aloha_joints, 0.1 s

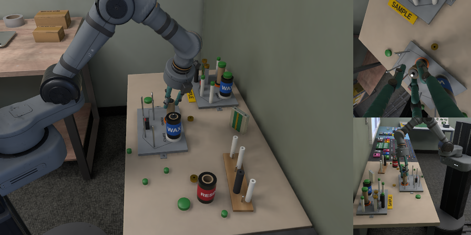R joints -5 33 33 100 7 67 71, 570 -56 106, 7 38 -92, 73 -65 -22, 37. Torso joints 711. Base. Camera 11 -723 718, 52 58 -62, 75 -66 0
[-0.082, 0.580, 0.573, 1.745, 0.129, 1.178, 1.242, 0.29, 0.711, 0.000, 0.000, 0.000]

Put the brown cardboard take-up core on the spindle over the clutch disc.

[-0.084, 0.581, 0.585, 1.746, 0.134, 1.164, 1.242, 0.25, 0.711, 0.000, 0.000, 0.000]
